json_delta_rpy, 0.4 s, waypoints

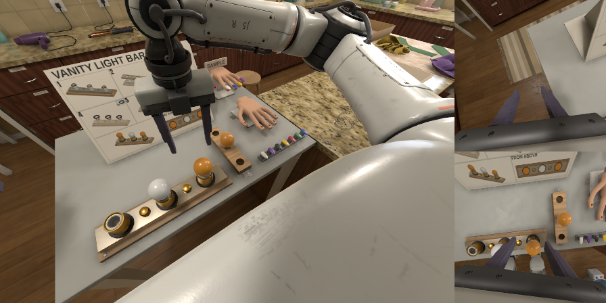R 410 -106 1026, 0 0 -100, -24 -97 0, 77. L 570 358 989, 34 6 -94, -18 -97 -13, 57. Base. Head -32 52. Camera 134 -40 1331, 53 -33 -78, -53 -85 0

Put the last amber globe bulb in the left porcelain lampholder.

{"right": {"position": {"x": 24.4, "y": -68.5, "z": -8.4}, "rotation": {"roll": 0.0, "pitch": 0.4, "yaw": 28.4}}, "left": {"position": {"x": -0.2, "y": -0.4, "z": 0.1}}, "base": {"forward": -0.1, "left": 0.0, "turn_left": 0.0}}
